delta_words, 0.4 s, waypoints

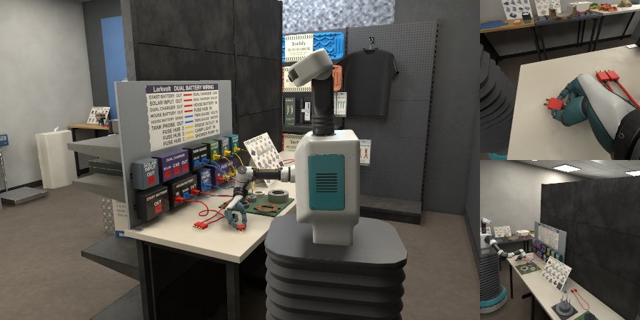R -13 588 1391, 33 78 -53, -86 1 -52, 9, tips 16 29 124, 15 64 125, 6 43 71, -10 40 63, -21 39 57. Base. Camera 1453, 0 21 98, 100 2 0

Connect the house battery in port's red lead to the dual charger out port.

R up 27 tipaway 0 close 9t500513496i502485495m500500495r500500496l500500496 B500500500
